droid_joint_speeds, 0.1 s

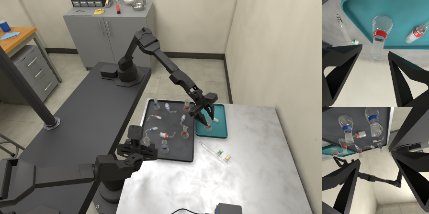R joints 37 16 106 72 48 -105, 363 -64 160, -7 83 -55, -100 -8 0, 62. L joints 27 37 81 6 19 -6, 621 173 76, 60 -35 -72, 48 88 -2, 52. Camera 566 -437 819, -21 64 -74, 97 25 -5

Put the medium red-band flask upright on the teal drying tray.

[0.00, 0.00, 0.00, 0.00, 0.00, 0.00, 0.06, 0.00, -0.02, 0.11, -0.06, -0.02, 0.07, 0.22]
